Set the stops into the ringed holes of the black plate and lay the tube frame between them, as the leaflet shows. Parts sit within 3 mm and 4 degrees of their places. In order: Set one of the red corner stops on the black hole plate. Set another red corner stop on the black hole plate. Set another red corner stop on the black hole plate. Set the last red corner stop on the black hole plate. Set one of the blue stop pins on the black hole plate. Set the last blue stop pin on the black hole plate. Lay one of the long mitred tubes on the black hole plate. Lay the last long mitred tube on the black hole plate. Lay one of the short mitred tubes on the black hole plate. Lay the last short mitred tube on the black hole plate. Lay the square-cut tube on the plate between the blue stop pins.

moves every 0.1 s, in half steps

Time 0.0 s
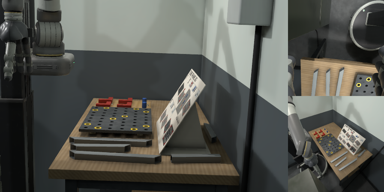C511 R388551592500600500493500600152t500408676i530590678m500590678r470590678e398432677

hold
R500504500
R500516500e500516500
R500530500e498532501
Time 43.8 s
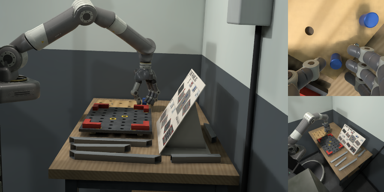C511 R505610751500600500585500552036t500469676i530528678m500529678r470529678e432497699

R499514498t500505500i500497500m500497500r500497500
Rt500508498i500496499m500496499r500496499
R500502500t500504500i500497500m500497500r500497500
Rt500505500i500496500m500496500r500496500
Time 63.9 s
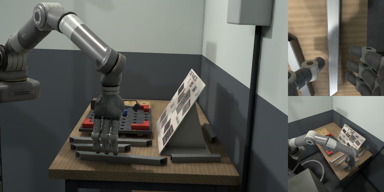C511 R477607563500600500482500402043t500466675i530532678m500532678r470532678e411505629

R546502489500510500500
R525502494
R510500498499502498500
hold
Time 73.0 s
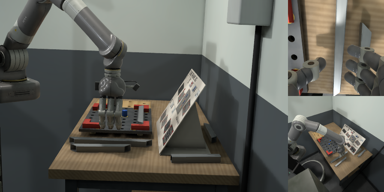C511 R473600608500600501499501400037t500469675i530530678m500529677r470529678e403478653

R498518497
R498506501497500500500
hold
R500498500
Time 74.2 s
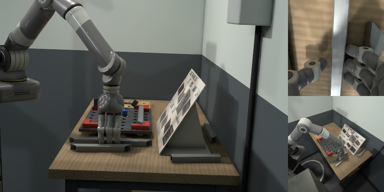C511 R472615607500600500499500400032t500472675i530527678m500527677r470527678e408483650

R500504500t500503501m500491501r500496501
R500502500t500503500i500495500m500496500r500496500
R500504503t500504500i500495500m500503500r500502500
Rt500504499i500498499m500496499r500497499
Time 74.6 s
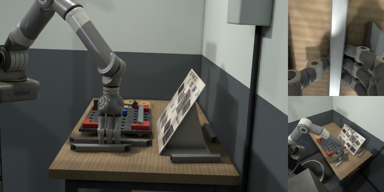C511 R472616607500600500499500400024t500476676i530522678m500523678r470523678e409484649

Rt500514494i500493497m500490497r500491497
Rt500523490i500487495m500484495r500485495
Rt500526488i500486495m500484495r500486495
R500496500
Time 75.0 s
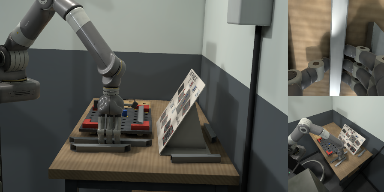C511 R472616607500600500499500400019t500478675i530521677m500521678r470521677e409484649

R500482500r500486496
R500464500t500524489
R500452500
R500444500
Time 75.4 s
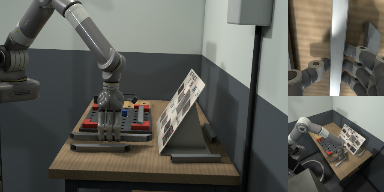C511 R472610607500600500500500400019t500478675i530521677m500521678r470521678e407481651

R497436507t500523490r500487495
R495430518500496500500
R488438542501480502500t500522490i500488496m500486495r500488495e463464524
R482454564501464502500t500522491
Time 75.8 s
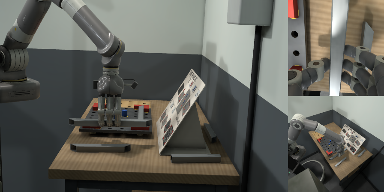C511 R471597612500600500506500400019t500478675i530521677m500521678r470521678e400474656

R477474575500454500500
R476488580500448500500r500488496
R476496580498444501500
R478498579498444501500
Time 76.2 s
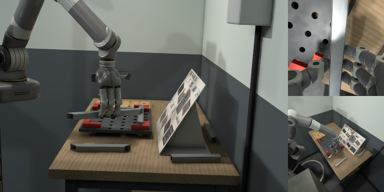C511 R466594629500600499544499410019t500478675i530521677m500521678r470521678e392467664

R476498580500446500500
R476498580500446500500
R476498580501444502500
R476498580501444502500
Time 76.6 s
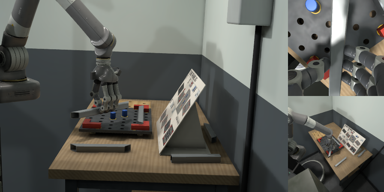C511 R461594647501600498577498437019t500478675i530521677m500521678r470521678e386462670

R475496579500446500500
R475496579502446499500
R476498580502446499500
R478502579500448500500t500521491i500489497e480492517
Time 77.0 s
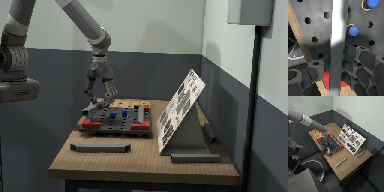C511 R455594665503600499597497474019t500478675i530521677m500521678r470521678e380459677

R476508578501456502500
R479516568501468502500
R488524545500482500500
R493526522
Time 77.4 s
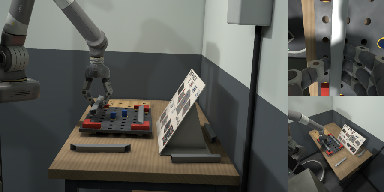C511 R451598679502600499600498500019t500478675i530521678m500521678r470521678e380459679

R497516507
Rt500520492r500489496
hold
Rm500487495
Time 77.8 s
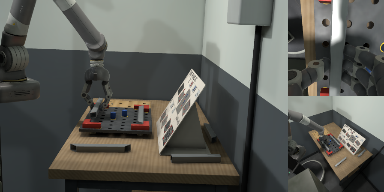C511 R451600680502600499600498500019t500478675i530521678m500521678r470521678e381459678

R500498497t500519492i500490496
R502504499502500499500
R502510499
R500514500502502499500
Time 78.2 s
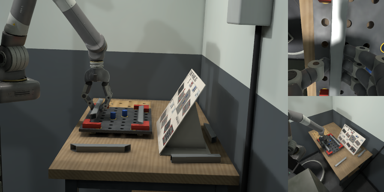C511 R451602680503600500600497500019t500478675i530521678m500521678r470521678e382460677

R500514500
R500516500500500500500
R500518500
R497516500
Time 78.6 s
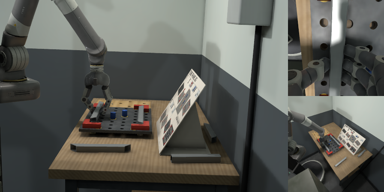C511 R451606680503600501600497499019t500478675i530521678m500521678r470521678e386461676

R496512501
R496508501
R500504500
R500500500
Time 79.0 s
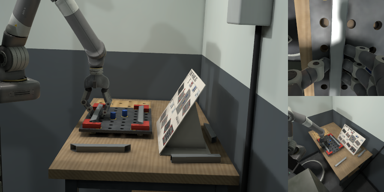C511 R451608680503600500600497499019t500478675i530521678m500521678r470521678e387462675

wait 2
R500500500t500510496i500495498m500493497r500494498
Rt500500499i500499500m500499500r500499500
R500498500t500498500i500501500m500501500r500502500
R500494500t500498500i500503500m500503500r500503500
R497480500t500497500i500504500m500504500r500504500
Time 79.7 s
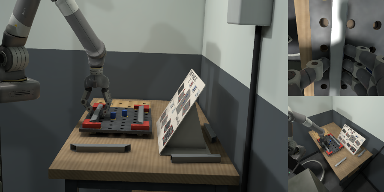C511 R451608680503600500600497499024t500476675i530523678m500522678r470523678e387462676

R498464501t500492500i500508500m500509500r500508500
R500448503t500490501i500508500m500509500r500508500
R504434509r500507500
R513430530i500504500
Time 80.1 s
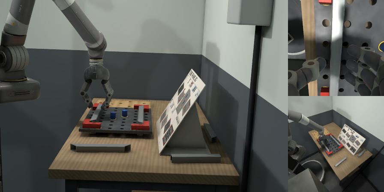C511 R451597681503600500600497499041t500467676i530531678m500531678r470531678e378458680

R522436555500500503500t500498500i500502500
R532458577499500506500
R537482591
R538496596
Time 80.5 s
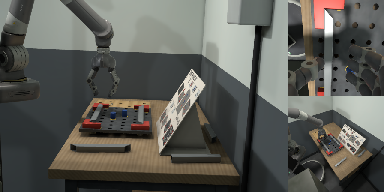C511 R457587696501600500600499499044t500465676i530532678m500532678r470533678e379458684

R534500591501500502500e549516500
R526500568501500502500
R517500542
R508500521
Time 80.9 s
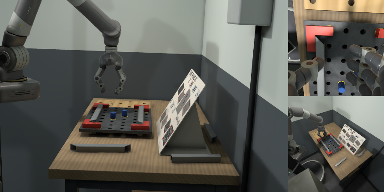C511 R463587712500600500600500499044t500465676i530533678m500532678r470533678e387461685

hold
hold
hold
hold
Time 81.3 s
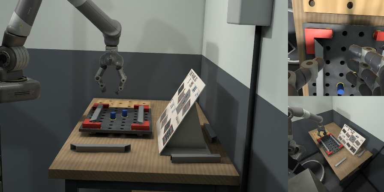C511 R464587712500600500600500499044t500465676i530533678m500532678r470533678e388461685

B500500495
B500500488
B500500479
R500500497 B500500470
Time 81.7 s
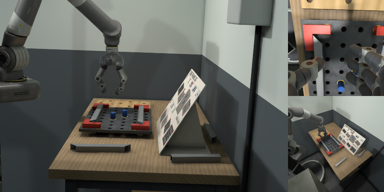C511 R465587708500600500600500496044t500465676i530533678m500532678r470533678e388461683

B500500462
B500500455
B500500447
B500500441
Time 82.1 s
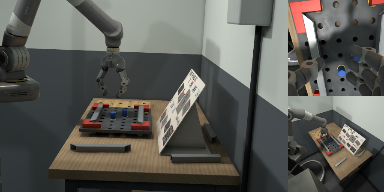C511 R467587691500600500598500482044t500465676i530533678m500532678r470533678e387461677

B500500435
B500500431
R499500498 B500500427
B500500423
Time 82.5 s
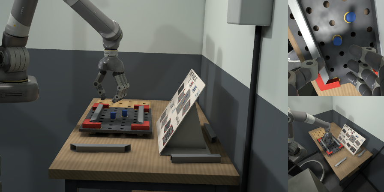C511 R466587664500600500592500462044t500465676i530533678m500532678r470533678e385461667

B500500421
B500500419
B500500419
B500500420
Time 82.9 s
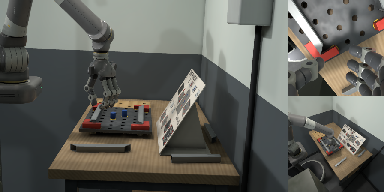C511 R458587633500600500580500440044t500465676i530533678m500532678r470533678e380461656

B500500422
R500500500 B500500423
B500500427
B500500431
